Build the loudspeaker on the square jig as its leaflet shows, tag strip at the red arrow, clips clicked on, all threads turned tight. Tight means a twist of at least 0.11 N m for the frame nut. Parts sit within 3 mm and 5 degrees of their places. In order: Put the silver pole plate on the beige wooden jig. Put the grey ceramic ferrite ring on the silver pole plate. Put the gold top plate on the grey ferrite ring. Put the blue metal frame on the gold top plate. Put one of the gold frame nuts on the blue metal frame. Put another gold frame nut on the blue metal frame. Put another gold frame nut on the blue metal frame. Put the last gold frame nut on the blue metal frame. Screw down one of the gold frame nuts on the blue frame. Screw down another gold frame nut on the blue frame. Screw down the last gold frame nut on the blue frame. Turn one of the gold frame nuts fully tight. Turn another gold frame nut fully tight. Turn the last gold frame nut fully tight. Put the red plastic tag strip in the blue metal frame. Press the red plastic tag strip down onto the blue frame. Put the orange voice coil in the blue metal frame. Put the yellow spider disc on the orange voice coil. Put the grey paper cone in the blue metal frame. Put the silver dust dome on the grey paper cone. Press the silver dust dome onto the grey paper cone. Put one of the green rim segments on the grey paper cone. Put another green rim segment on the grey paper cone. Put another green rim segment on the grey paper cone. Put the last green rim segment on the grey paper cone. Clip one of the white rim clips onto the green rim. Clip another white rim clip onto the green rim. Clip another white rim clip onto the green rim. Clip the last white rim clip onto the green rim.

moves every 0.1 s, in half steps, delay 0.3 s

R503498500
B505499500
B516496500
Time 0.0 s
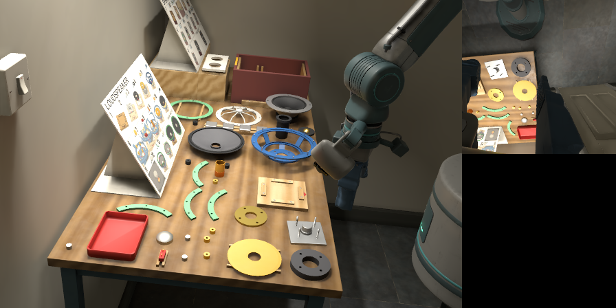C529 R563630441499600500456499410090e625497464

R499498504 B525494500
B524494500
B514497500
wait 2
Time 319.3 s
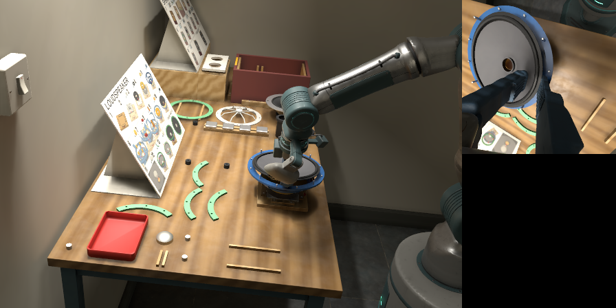C529 R547665515504595532495532405020e629561487

R502500494480502502500
R502500494469502504500
R502498491465502506500
R501498493468502505500
R499498494476502504500
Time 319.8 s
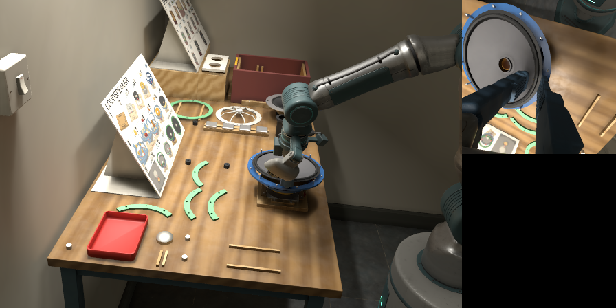C529 R547665514503597522493523403020e630561488

R500498500485502503500
R502498504
R504498508
R504498508500500500500
R502498507
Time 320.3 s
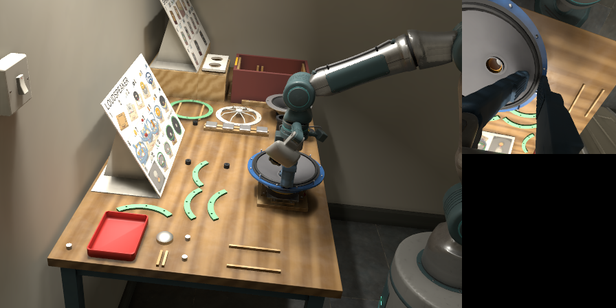C529 R547665513500600500491500400020e631561491

R502498507
R502498507
hold
hold
hold
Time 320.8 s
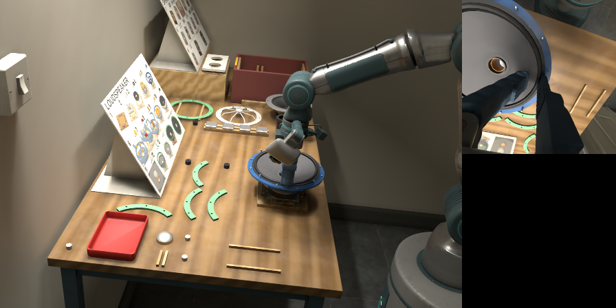C529 R547665515500600500491500400020e630561492

R501482498
R503464500
R504448505
R501442511
R503460510
R502484504
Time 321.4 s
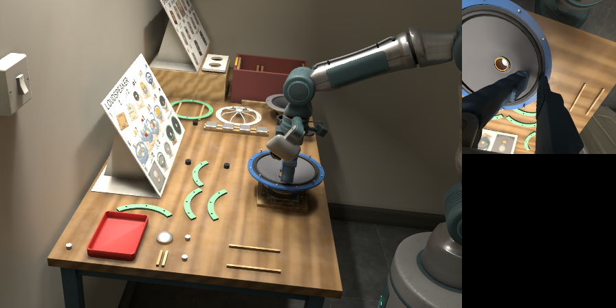C529 R547661516500600500491500400020e632561492

hold
hold
R475498483498506499530
R443498469497512500500
R419500457497514500500
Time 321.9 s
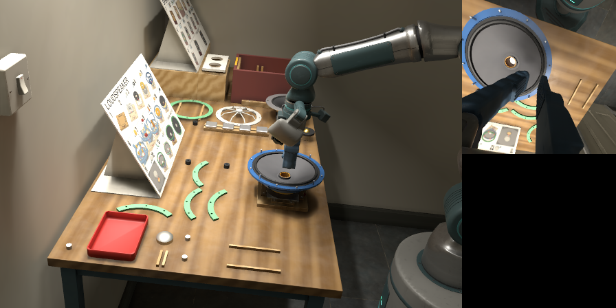C529 R547654517500600500491500400020e634560491

R413498452497516500500
R408498449496518502500
R408498449496520502500
R408498449496520502500
R407498450495518504500
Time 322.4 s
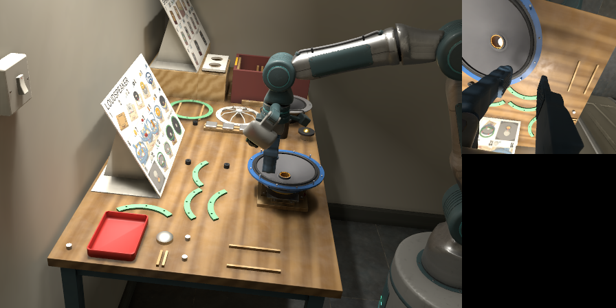C529 R531654509500600498481498402050e621564492

R407502450495518504500
R408506451496518505500
R410518453498518503500
R414532454496518505500
R421550458495516504500
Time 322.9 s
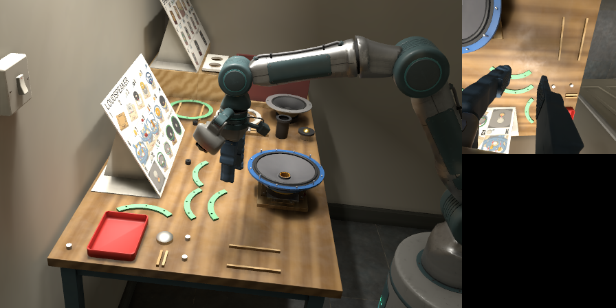C529 R505654495499600494464494407050e600575490

R428560462496514505500
R433570466498514503500
R437572466498514503500
R442568470498512503500
R450556476498510503500
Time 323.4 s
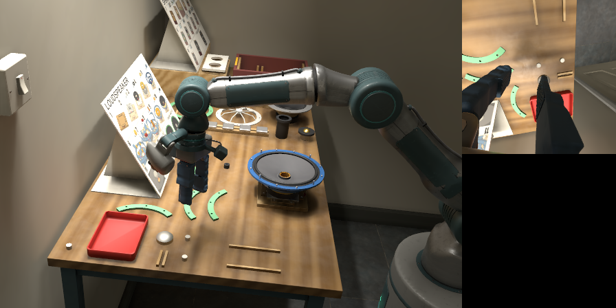C529 R483665483496600492450491414050e580592486

R473532486
hold
hold
R503496502
R502502501500500503495
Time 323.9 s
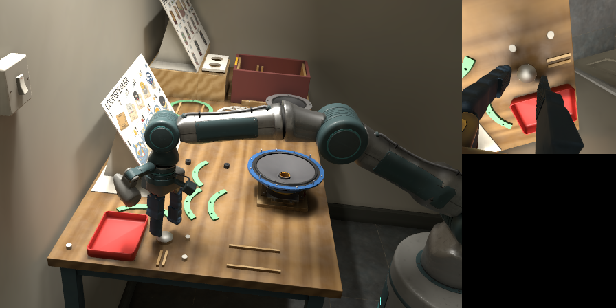C529 R468681476495599491442490419050e567611483

R503520502
R508538503500502503500
R506538505
R506522505
R505508504
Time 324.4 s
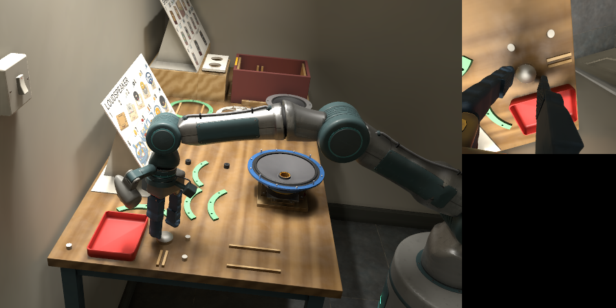C529 R468683476493599491442489419045e568610483

hold
R504502501500500500490
hold
hold
hold
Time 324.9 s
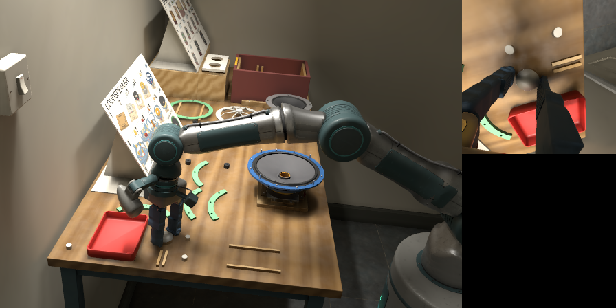C529 R469688476493599491441489420044e568609483

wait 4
R501500498
R501492498
R501480498
R504462501
R504456501
R504470501
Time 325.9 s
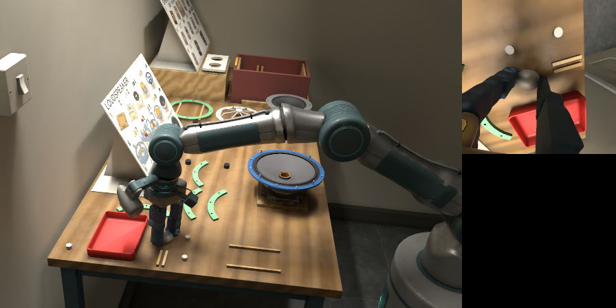C529 R469689476493599491441489420039e568609483

hold
R502496501
hold
hold
hold
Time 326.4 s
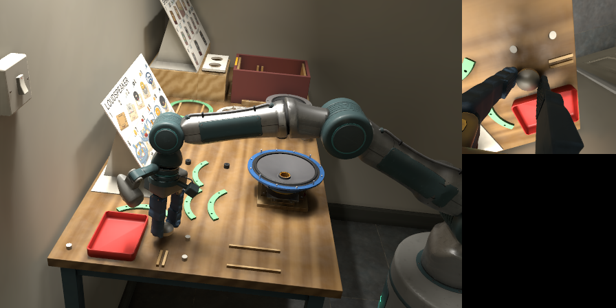C529 R469682476493599491441489420039e569608483

hold
R504496501
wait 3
R514466508
R523434516
R534410524
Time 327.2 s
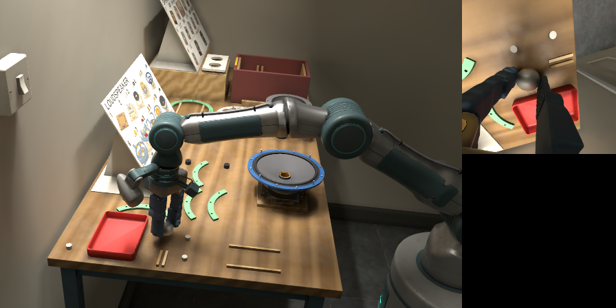C529 R469682477493599491441489420039e569608483

R542410530498502499500
R554418542
R569436551500502500500
R581462558500502500500
R586482565501502498500
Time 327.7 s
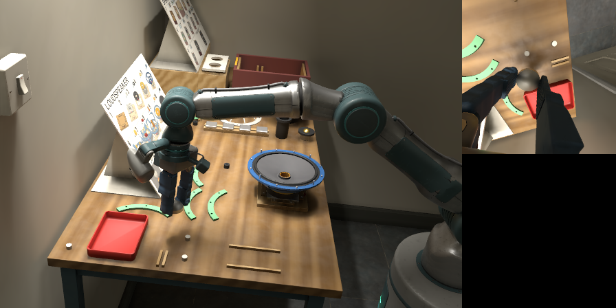C529 R475665481492599491441488420039e576597486

R586494565500504497500
R586496565
R588496566501502498500
R590496567501502498500
R589498564501504498500
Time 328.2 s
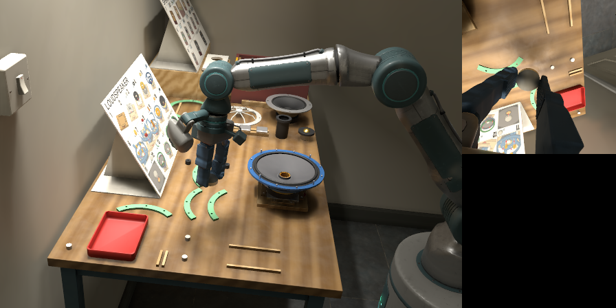C529 R496657497492599490439487422039e595578492

R588498566
R588498566501502498500
R586502565501502498500
R585512564501504498500
R582522561
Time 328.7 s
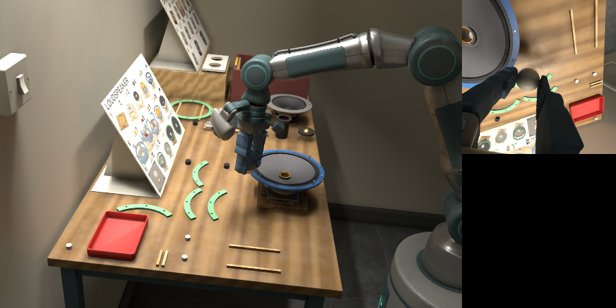C529 R519657515492599491437488423039e613568496

R571528553
R555530537501502498500
R530520521
R511508506
hold
